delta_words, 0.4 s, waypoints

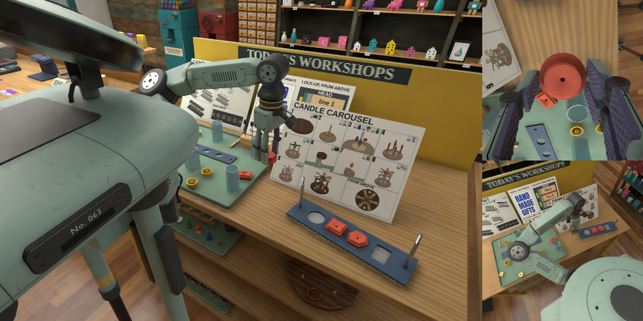R 75 452 705, 0 100 0, -71 0 -70, 50. Base. Camera 652, -1 56 83, 100 2 0

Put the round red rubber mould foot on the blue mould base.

R right 122 down 24 near 69 ccw 1 close 10
